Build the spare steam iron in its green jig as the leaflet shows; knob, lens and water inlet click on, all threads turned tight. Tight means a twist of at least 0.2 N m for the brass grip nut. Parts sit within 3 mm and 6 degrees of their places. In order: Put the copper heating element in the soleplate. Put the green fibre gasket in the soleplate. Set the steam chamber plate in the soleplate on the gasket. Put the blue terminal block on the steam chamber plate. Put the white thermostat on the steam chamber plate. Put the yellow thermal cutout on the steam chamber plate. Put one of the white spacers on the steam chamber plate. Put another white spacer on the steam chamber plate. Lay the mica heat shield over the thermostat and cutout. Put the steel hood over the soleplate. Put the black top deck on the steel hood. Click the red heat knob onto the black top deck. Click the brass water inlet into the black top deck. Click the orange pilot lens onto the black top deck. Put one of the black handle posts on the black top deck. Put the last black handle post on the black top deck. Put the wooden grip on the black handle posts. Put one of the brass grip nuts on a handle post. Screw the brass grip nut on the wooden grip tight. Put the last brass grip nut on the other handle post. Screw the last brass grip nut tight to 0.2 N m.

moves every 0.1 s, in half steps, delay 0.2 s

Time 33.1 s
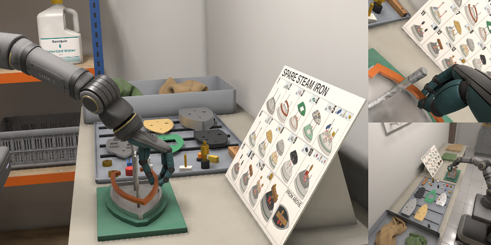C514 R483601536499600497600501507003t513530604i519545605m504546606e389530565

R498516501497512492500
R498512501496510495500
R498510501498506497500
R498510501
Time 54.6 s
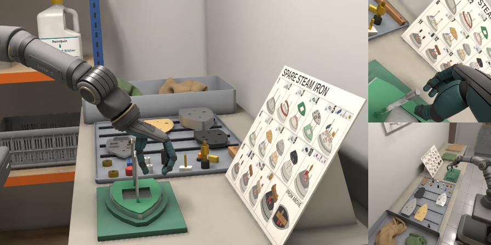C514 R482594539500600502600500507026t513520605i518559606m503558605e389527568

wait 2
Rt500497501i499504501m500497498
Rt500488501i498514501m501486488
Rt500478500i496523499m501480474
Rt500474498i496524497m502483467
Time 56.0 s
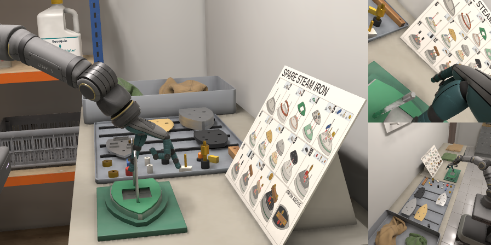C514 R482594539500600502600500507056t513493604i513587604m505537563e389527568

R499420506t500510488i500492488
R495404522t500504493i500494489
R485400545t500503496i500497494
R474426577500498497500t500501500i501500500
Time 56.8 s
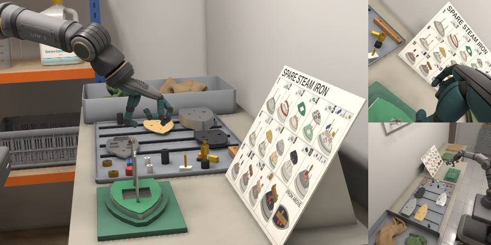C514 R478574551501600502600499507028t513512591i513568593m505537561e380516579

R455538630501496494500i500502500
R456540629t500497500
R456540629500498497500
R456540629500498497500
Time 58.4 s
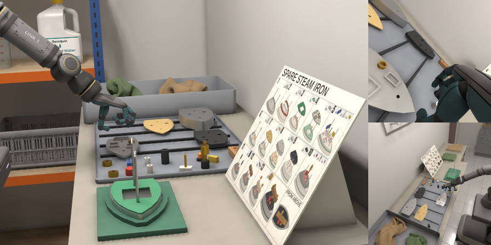C514 R452597628510600502599490513029t513511591i513568591m505537562e362506603

R477520577
R480516559
R488510537
hold
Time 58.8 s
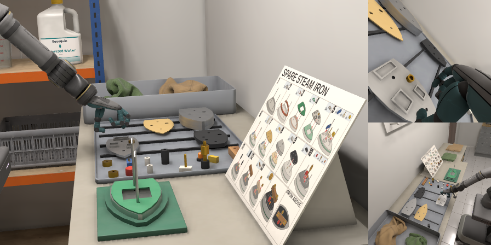C514 R447601642512599501598488514029t513511591i513568591m505537562e364507608

hold
hold
hold
hold
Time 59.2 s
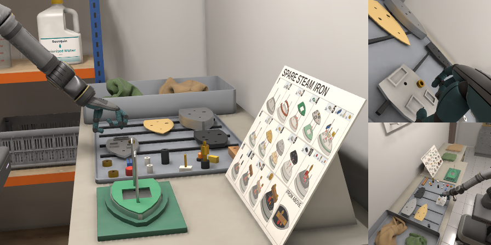C514 R446602646512599502598488514029t513511591i513568591m505537562e364507609

hold
hold
R502500496
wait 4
R500508500
R500518500
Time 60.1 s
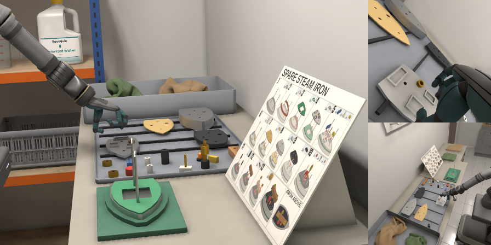C514 R446602646512599502598488514029t513511591i513568591m505537562e364507609

R500534500
R502544499
R502548499
R502546499
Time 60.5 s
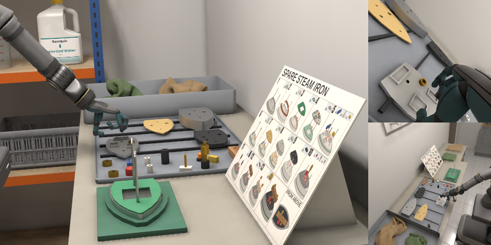C514 R446606646512599502598488514029t513511591i513568591m505537562e366508611

R502536499502500499500
R502524499
R500514500
hold
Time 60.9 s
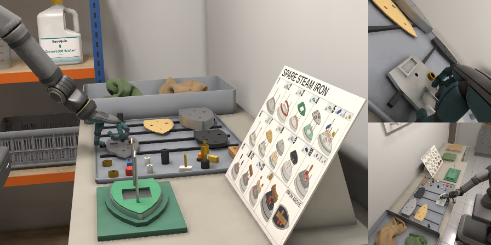C514 R446612646513599502598487514029t513511591i513568591m505537562e370510613

hold
hold
hold
Rt500505500i500495500
hold
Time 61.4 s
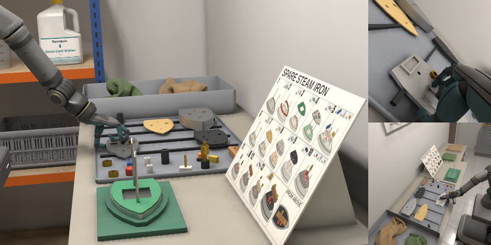C514 R446613646513599502598487514029t513511591i513568591m505537562e371510613

Rt501505500
Rt500498500i500495501
Rt500500499i500498500
Rt500506498i501494498m500500498
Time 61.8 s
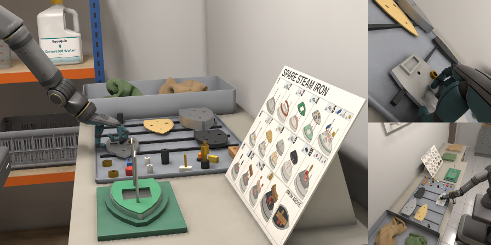C514 R446613646513599502598487514023t513514591i513563591m505537562e371510613

Rt501512497i502489496m500500497
Rt501513497i502489496
Rt501513497i502488496m500500497
Rt501514497i502487496
Rt501514496m500500497
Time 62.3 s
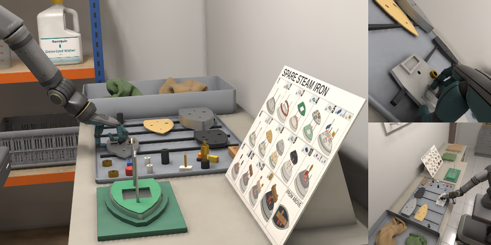C514 R446613646513599502598487514020t513516590i514561590m505537559e371510613

Ri502486495
hold
Rm500500498
R502498499
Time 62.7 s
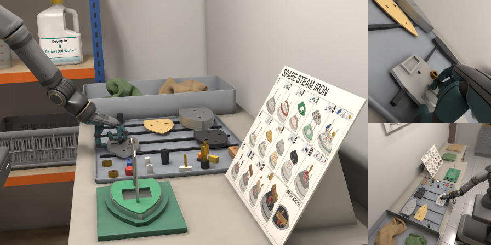C514 R446613646513599502598487514020t513517591i514561591m505537556e371510613

R502484499
R501468494m500501498
R504450476
R509440450
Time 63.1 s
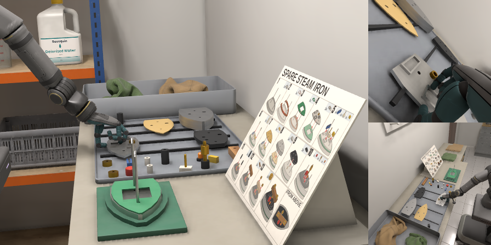C514 R446612646513599502598487514020t513517591i514561592m505537554e370510612

R515428422
R517422402
R517428405
R514440418
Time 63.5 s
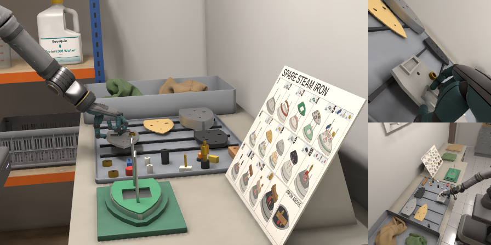C514 R448602636512599502598487514020t513517591i514561592m505538553e363506606

R514450430
R512452435
R513446426500498497500
R514438415
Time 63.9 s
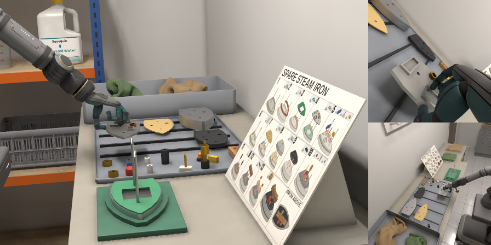C514 R449594625513599502598487514020t513517591i514561592m505538553e357505601

R519434401502498499500
R521432387
R523434377
R523438370502498499500
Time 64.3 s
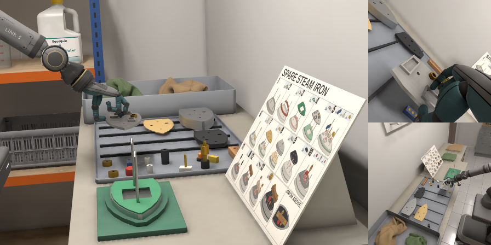C514 R452583610514599503598486514020t513517591i514561592m505538553e351505593

R523446365e497508451
R522454360e506510452
R524462356500500497500e513512449
R524470356e520516441
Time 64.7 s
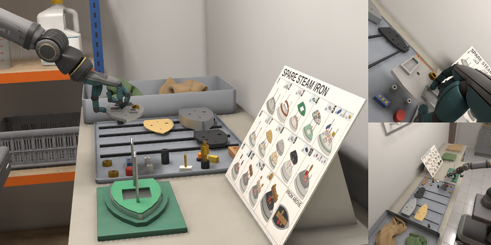C514 R456574589514599504598486515020t513517591i514561592m505538553e350506585

R525480353
R525490353
R525500351
R525506351
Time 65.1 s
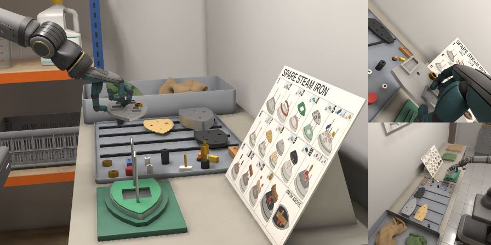C514 R460570567515599505598485515020t513517591i514561592m505538553e353509575

R522516363
R518528384500500497500
R513534416
R509538447
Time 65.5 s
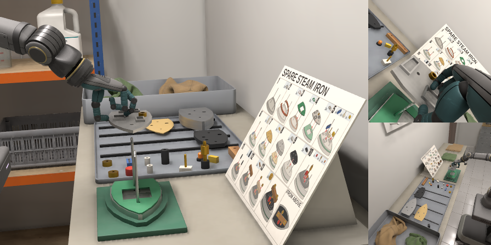C514 R463572545515599505598485515020t514517591i514561592m505538553e358517561

R505530473
hold
R502506496
hold
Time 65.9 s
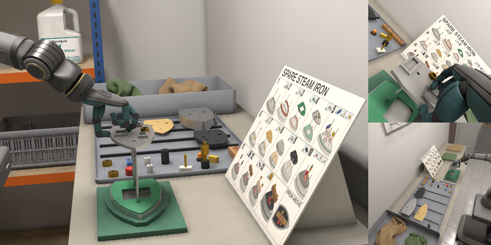C514 R464577538516599505597484515020t514517591i514561592m505538553e360521556

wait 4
R500498503
hold
hold
hold
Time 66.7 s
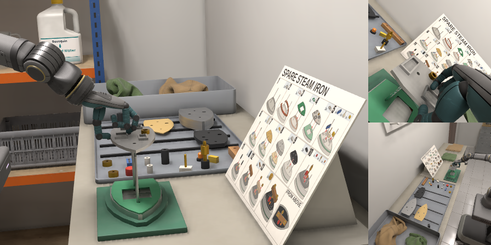C514 R464577538516599505597484515020t514517591i514561592m505538553e360521556

hold
R500500500
R500502500
R500506500500498497500
R498506501
R498508501500496497500
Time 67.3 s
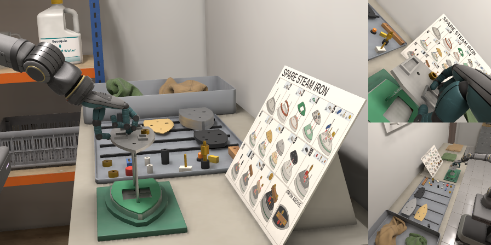C514 R464578538516599505597483515020t514517591i514561592m505538553e360521556

R498510501
R501510502
R501512502
R501510502
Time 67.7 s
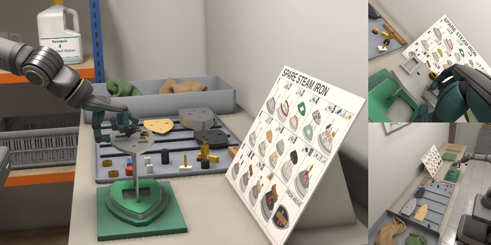C514 R464579538517598505597482517020t514517591i514561592m505538553e359523554

R500512500t500513495i503486493
R500510500
R500512500
R501512502
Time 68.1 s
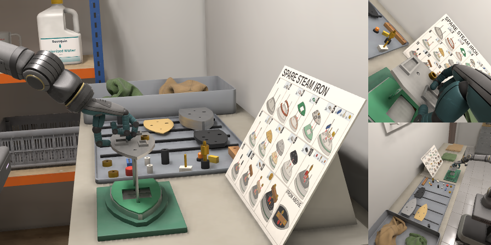C514 R464581538517598505597482517020t513517591i514561592m505538553e359523553

R501512502
R501510502
hold
hold
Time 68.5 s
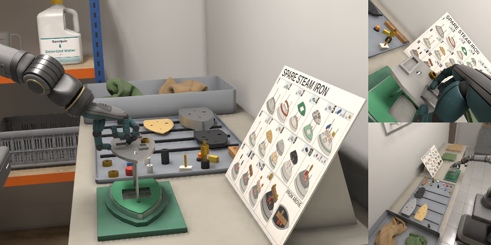C514 R464583538517598505597482517020t513517591i515561591m505538553e359524553

R501498502500500500500
hold
hold
hold
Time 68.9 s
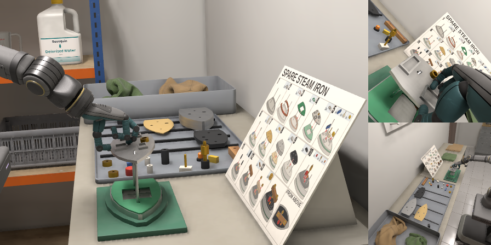C514 R464583538518598505597482517020t513517591i515560591m505538553e359524553

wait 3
R500496500
R500492500
R501488502
R501484502
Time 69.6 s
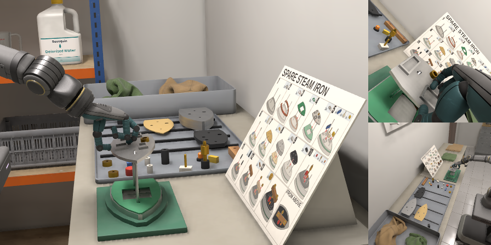C514 R464583538517598505597482517020t513517591i515560591m505538553e359524553

R501482502
R500482503
R498482501
R500482503
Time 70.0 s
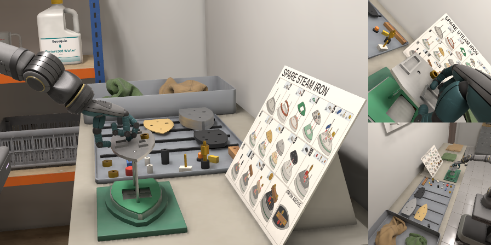C514 R464581538517598505597482516020t513517591i515560591m505538553e359523553

R501482502
R501486502
hold
hold
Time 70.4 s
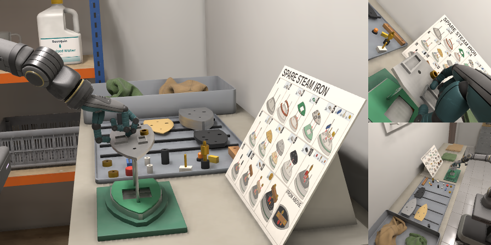C514 R464578538517598505597482517020t513517591i515561591m505538553e359522554

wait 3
R500498500498500501500
R500498500495500504500
R501498502493502508500
R501500502489502511500
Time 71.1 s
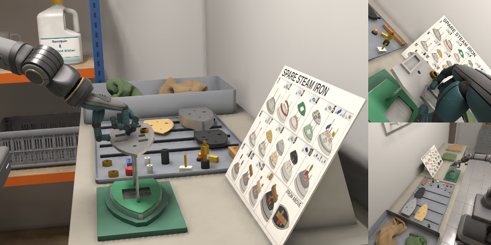C514 R464578538517598505597482517020t513517591i515561591m505538553e359522554

R501500502489502511500
R501498502489502509500
R500500500492500506500
R500502500
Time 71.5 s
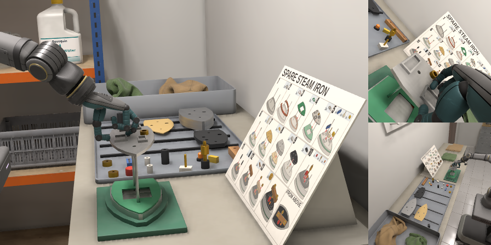C514 R464578538511599500598489517020t513517591i515561591m505538553e361520557

R500508500
R500510500
R500512500
R500512500
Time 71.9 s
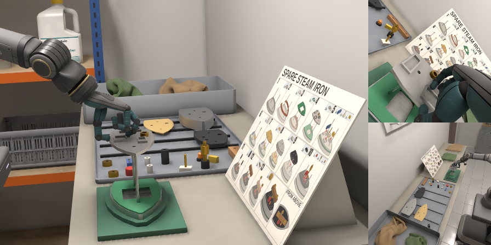C514 R464579538509600497598491517020t513517591i515561591m505538553e362520558

R500512500
R500512500
R500512500
R500512500
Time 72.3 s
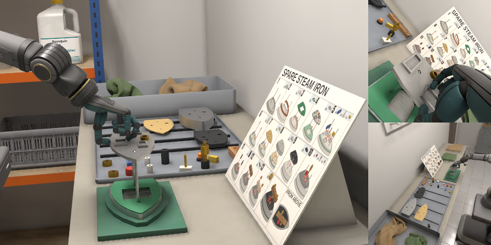C514 R464581538509600497598491517020t513517591i515561591m505538553e362520557

R501510502
hold
R500498500t501513495i501487495
hold
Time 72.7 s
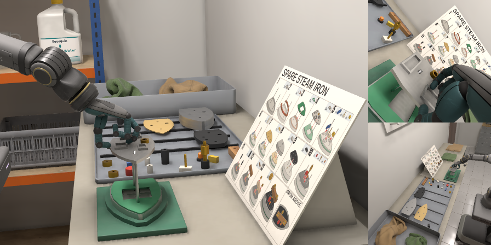C514 R464583538510599497598491517020t513517591i515561591m505538553e362521557

R500492500
hold
hold
hold
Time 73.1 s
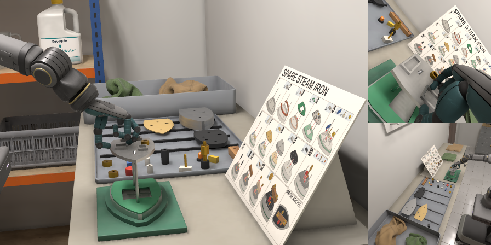C514 R464583538509600497598491517019t512517591i514561591m505538553e362521557

hold
R500496500
R500492500
R501486502
R501484502
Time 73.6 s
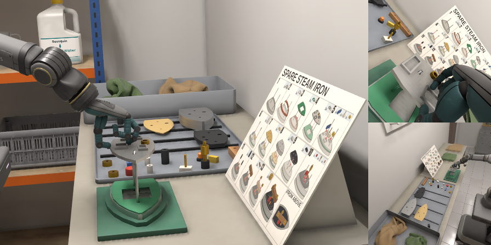C514 R464583538509600497598491517019t512517591i514561592m505538553e362521557

R501482502
R501482502
R500482500
R500482500
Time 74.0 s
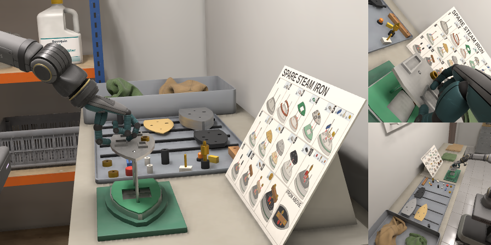C514 R464580538509600497598491517019t513517591i514561592m505538553e362520558

R500482500
R500484500
R500488500
hold
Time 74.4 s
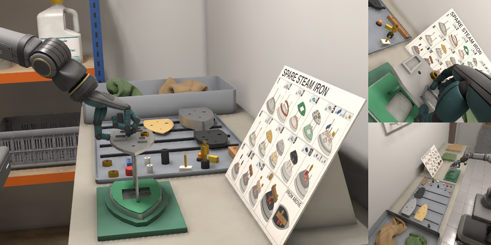C514 R464578538509600497598491517019t513517591i514561592m505538553e362520558

hold
hold
hold
R501500502
R501502502499498498500
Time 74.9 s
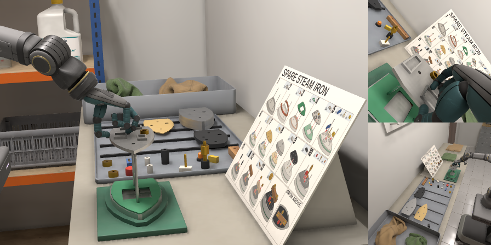C514 R464577538509600497598491517019t513517591i514561592m505538553e362520558

R501504502500496497500
R500504500
R500506500500496497500
R500508500
R500510500
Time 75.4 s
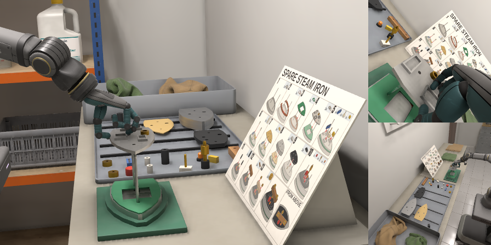C514 R464578538510599497598490519019t513517591i514561592m505538553e361520557

R500512500
R500512500
R501512502
R501512502
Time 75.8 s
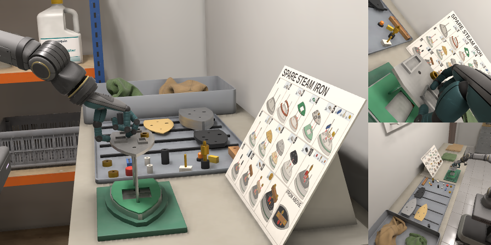C514 R464579538511599497598490520019t513517591i514561592m505538553e361521557

R501512502
R500512500
R500510500
R500508500
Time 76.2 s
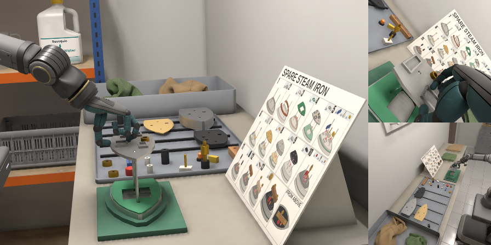C514 R464582538511599497598490519019t513517591i514561592m505538553e361522556

hold
hold
hold
R503500500
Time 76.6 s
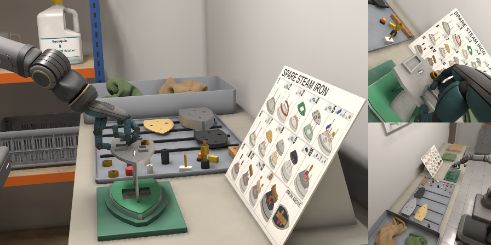C514 R464583538511599497598490520019t513517591i514561592m505538553e361522556

R503502500
R503506500
R500512500
R500518500
R500524500
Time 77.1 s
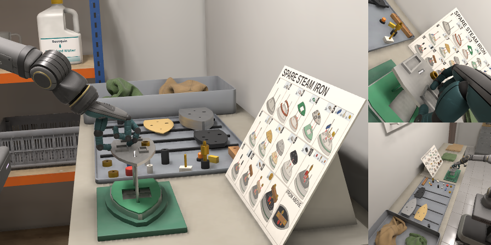C514 R464584538511599497598490519019t513517591i514561592m505538553e362522555

R500528500
R501528502
R500530500
R501530502
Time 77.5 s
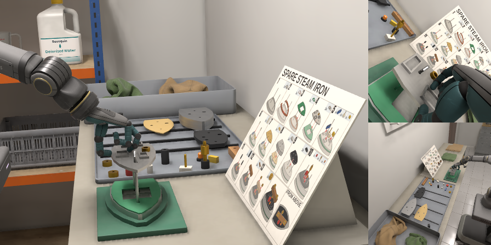C514 R464588538511599497598490520019t513517591i514561592m505538553e362523554

R500530500
R501528502
R500528500
R501530502
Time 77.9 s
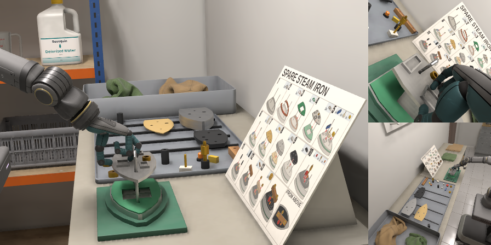C514 R464593538511599497598490519019t513517591i514561592m505538553e363525553

R500530500
R501530502
R500528500
R500530500
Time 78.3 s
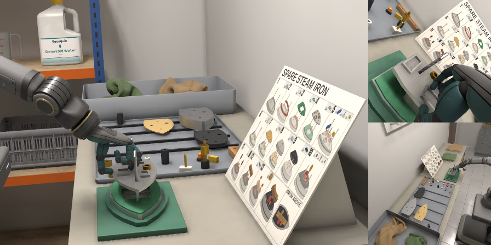C514 R464598538511599497598490520019t513517591i514561592m505538553e363527551

R500530500
R500528500
R500524500
R501518502
